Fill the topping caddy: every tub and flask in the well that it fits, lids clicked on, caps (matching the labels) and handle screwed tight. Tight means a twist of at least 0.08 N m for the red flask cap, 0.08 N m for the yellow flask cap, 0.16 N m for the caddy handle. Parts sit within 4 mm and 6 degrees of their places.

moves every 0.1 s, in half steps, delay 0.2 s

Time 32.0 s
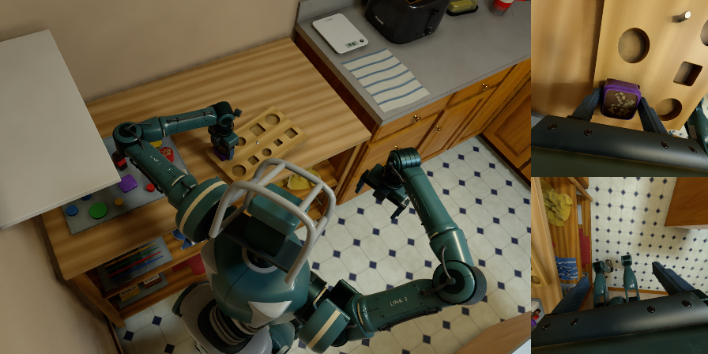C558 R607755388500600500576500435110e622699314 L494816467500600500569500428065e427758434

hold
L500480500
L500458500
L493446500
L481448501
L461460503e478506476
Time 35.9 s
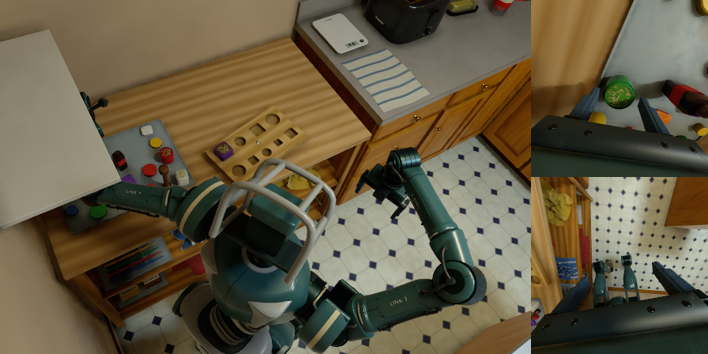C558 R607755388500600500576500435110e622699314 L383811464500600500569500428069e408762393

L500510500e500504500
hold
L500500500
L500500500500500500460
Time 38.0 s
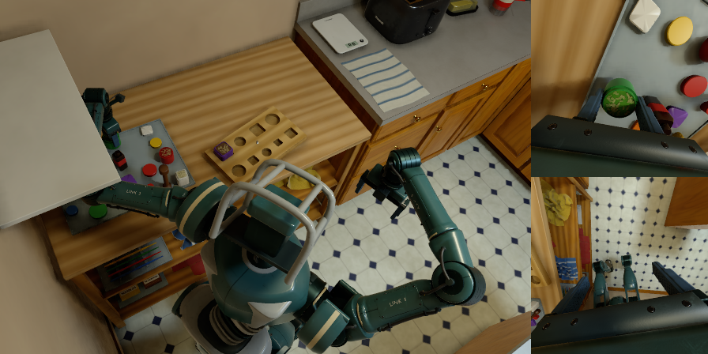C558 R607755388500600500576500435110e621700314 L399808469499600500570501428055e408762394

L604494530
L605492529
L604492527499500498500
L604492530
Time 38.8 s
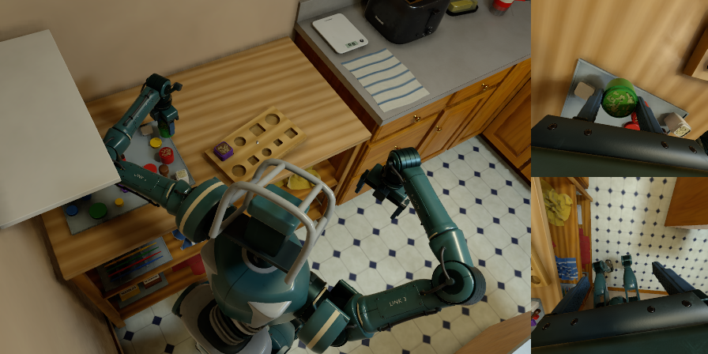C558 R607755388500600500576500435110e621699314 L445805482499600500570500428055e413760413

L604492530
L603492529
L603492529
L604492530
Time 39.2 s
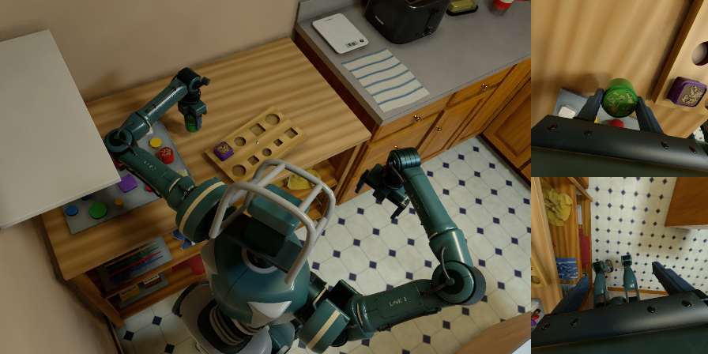C558 R607755388500600500576500435110e621699314 L468803489499600500570501428055e422758428

L604492530
Re500500500 L603492529e573486556
L603490529
L604488530501500497500
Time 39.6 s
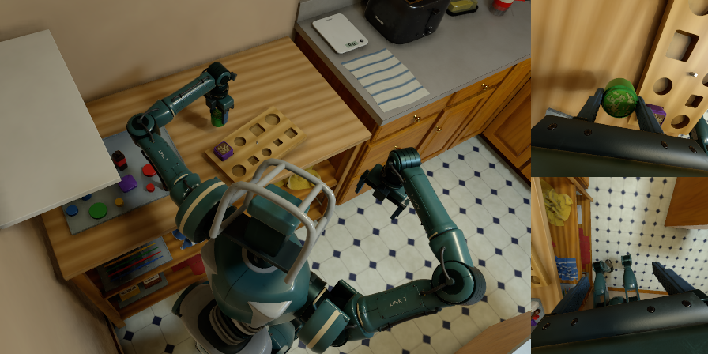C558 R607755388500600500576500435110e621699314 L491802496499600500570500428055e436757442

L604492530
L604492530
L604492530
L601498530
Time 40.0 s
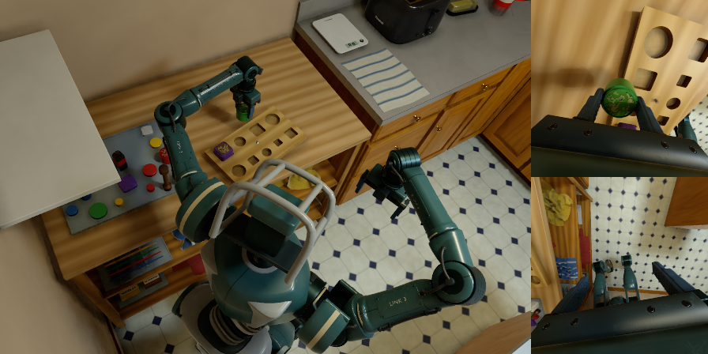C558 R607755388500600500576500435110e621699314 L514800503500600499570500428055e455754453

L595504529e602488514
L574516522
L546524514
L520520508
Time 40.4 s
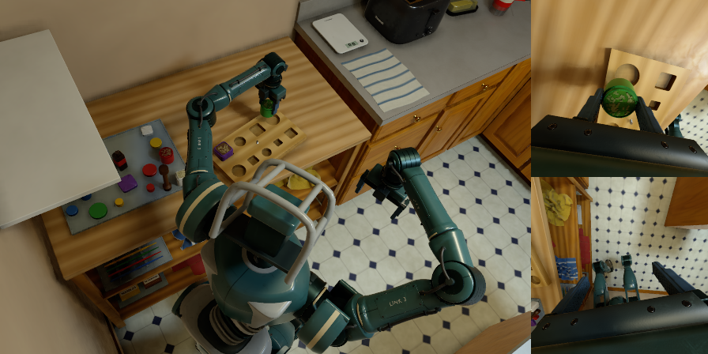C558 R607755388500600500576500435110e621699314 L533800508500600499570500429055e478752459

hold
hold
hold
hold
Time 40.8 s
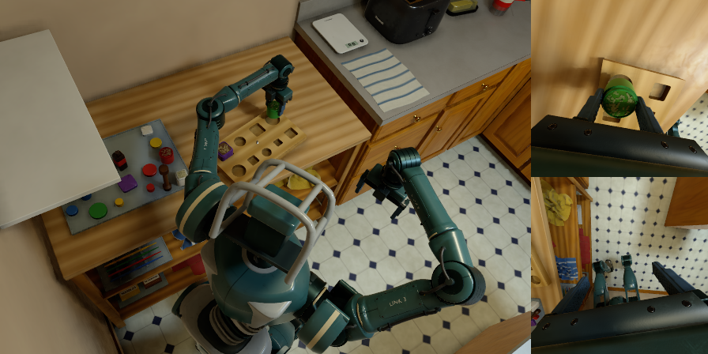C558 R607755388500600500576500435110e621700314 L540803510500600500570500428055e485753459

L499514498
L499528496
L499536496
L499536498
L499534498
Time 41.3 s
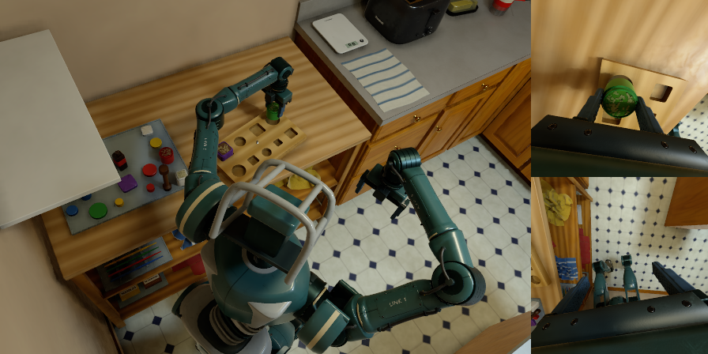C558 R607755388500600500576500435110e621700314 L540806510500600500570500428055e484755459

L499528498
L500520500
L500516500
hold
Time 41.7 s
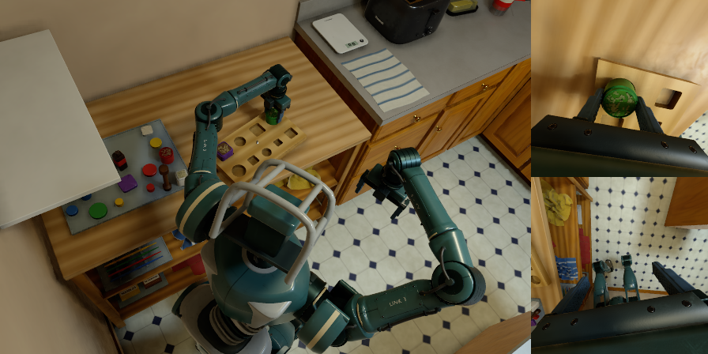C558 R607755388500600500576500435110e621700314 L539813510500600500570500428055e483758459

hold
L500502500500500500510
hold
hold
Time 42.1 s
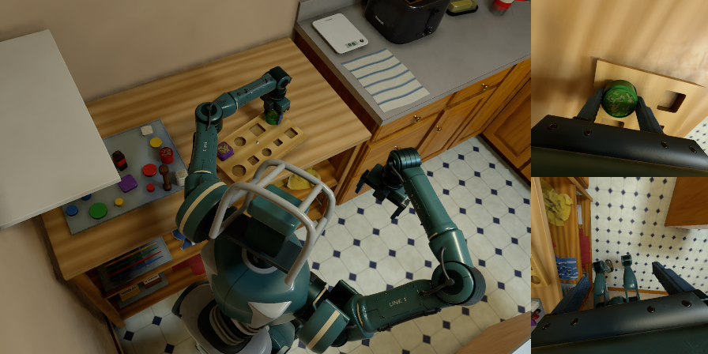C558 R607755388500600500576500435110e621700314 L539815510500600500570500428055e484759459

hold
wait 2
L497470499
L488440496
L456438486
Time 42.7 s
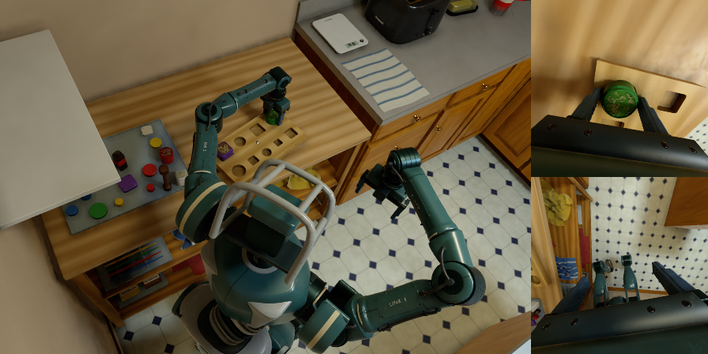C558 R607755388500600500576500435110e621700314 L539816510500600500570500428065e484759459

L422454476
L402474471e395488483
L395490468
L392500468
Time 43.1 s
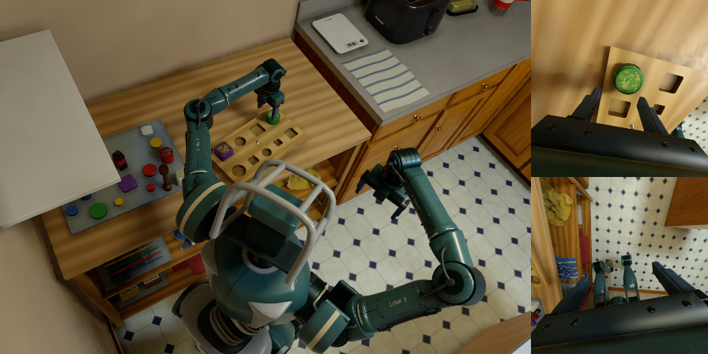C558 R607755388500600500576500435110e621700314 L530804507500600501570500428065e473755458

L392502468
L392502468
L392502468498500501497
L394500466
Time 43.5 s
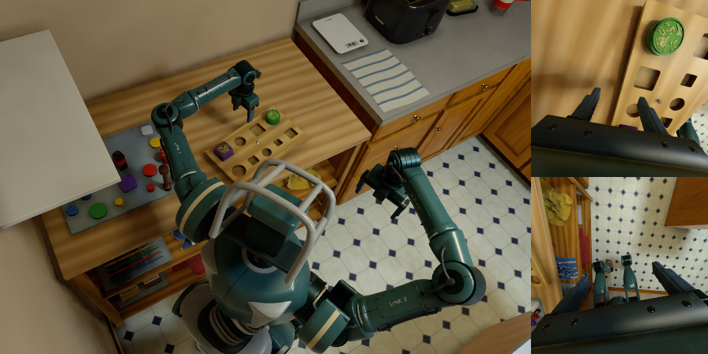C558 R607755388500600500576500435110e621699314 L507803500500600501570500429065e450755451

L395500468
L393502469
L393502469
L394500466
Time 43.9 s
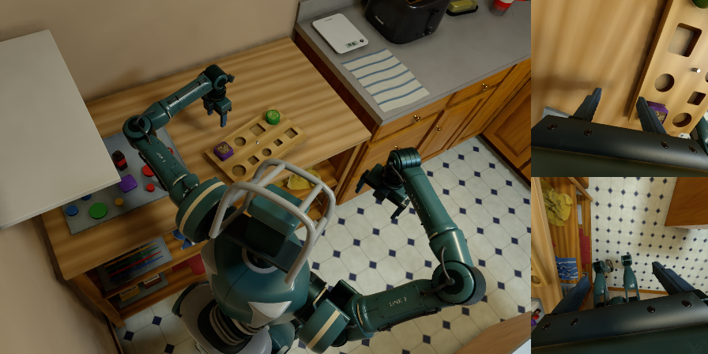C558 R607755388500600500576500435110e621699314 L486803493500600500570500428062e432757438

Re500500500 L395500468500500500497e449514430
L395502468
L395502468
L392500468499500503500
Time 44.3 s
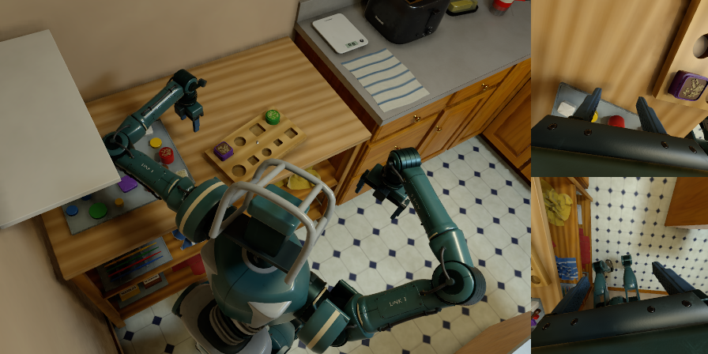C558 R607755388500600500576500435110e621699314 L460803485500600500570500428062e419759423

L393500469
L393500469e479510442
L396500470e483512444
L395500468e486504449
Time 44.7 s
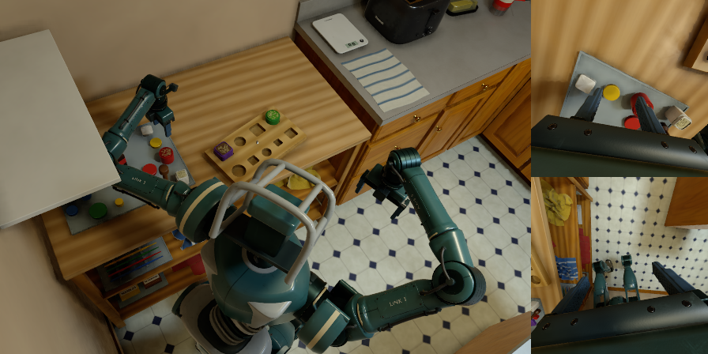C558 R607755388500600500576500435110e621699314 L439803479500600500570500428059e411761408

L395500468e490502454
L393502469e493502461
L393502469e494500467
L395500468
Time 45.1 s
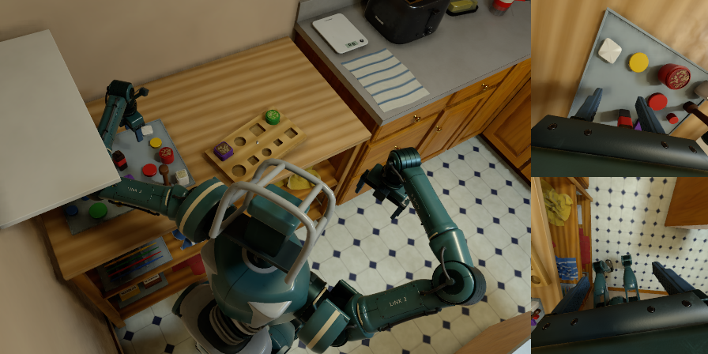C558 R607755388500600500576500435110e621699314 L413803470500600500570500428059e408762397

L395498468
L393500469
L393502469
L395502468
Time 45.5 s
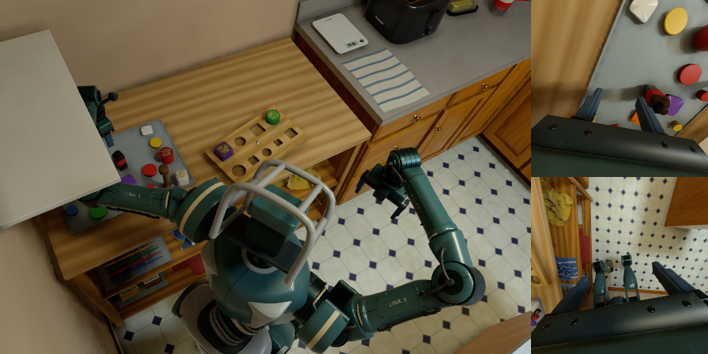C558 R607755388500600500576500435110e621700314 L390803463501600500570499428059e407761392

L402506471
L422514479501500504500
L445518484
L471512493
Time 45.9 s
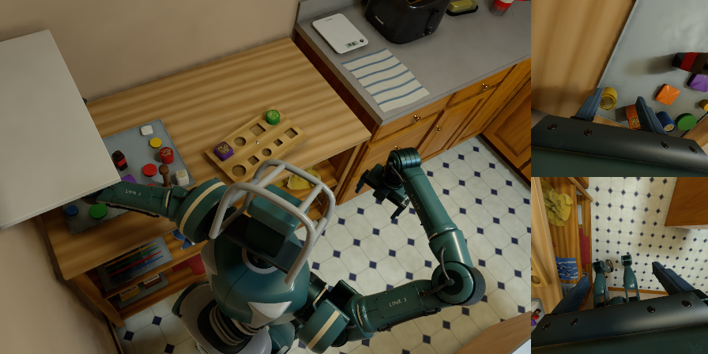C558 R607755388500600500576500435110e621700314 L367804456501600500570499428059e408759394

hold
hold
hold
L501518502500500500496
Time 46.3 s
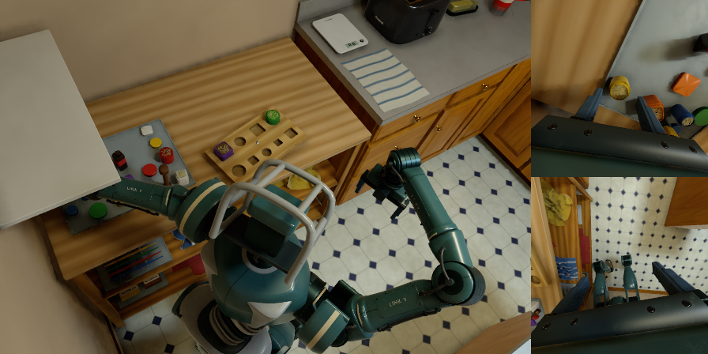C558 R607755388500600500576500435110e621700314 L360806454500600500570500428059e408759397

L501534502
L500540500
L500538500
L500530500
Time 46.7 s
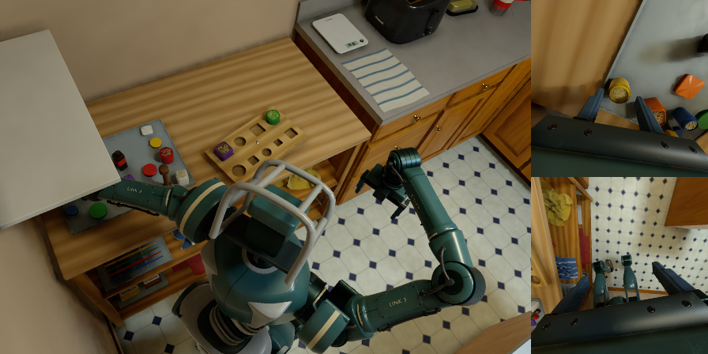C558 R607755388500600500576500435110e621700314 L360809454500600500570500428055e408761397

L500520500
L500510500
L500504500
hold
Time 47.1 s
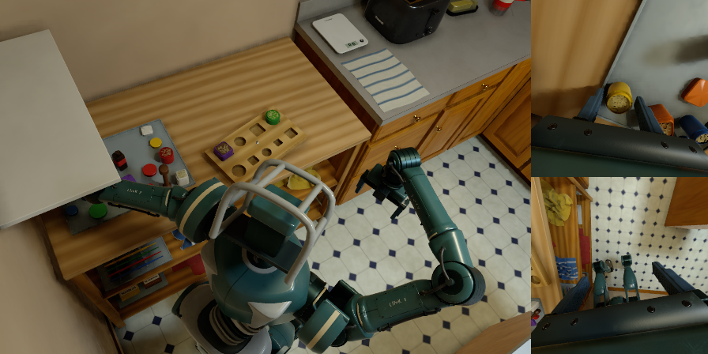C558 R607755388500600500576500435110e621700314 L360816454500600500570500428055e408764396

L500500500500500500460
L500500500500500500460
L500498500500500500460
L500500500500500500460
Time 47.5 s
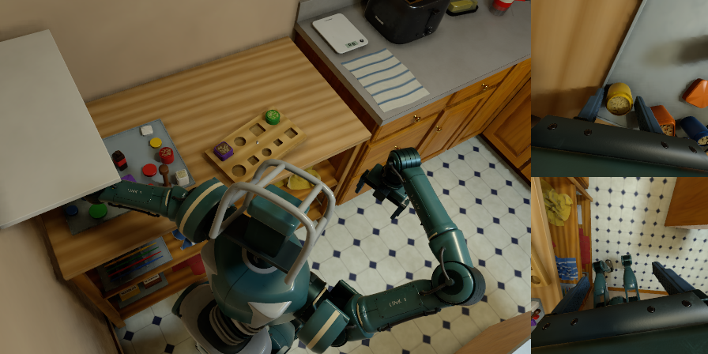C558 R607755388500600500576500435110e621700314 L360817454500600500570500428050e408764396

L500500500500500500490
L500500500500500500490
L500500500500500500490
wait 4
L516476506
L535454515
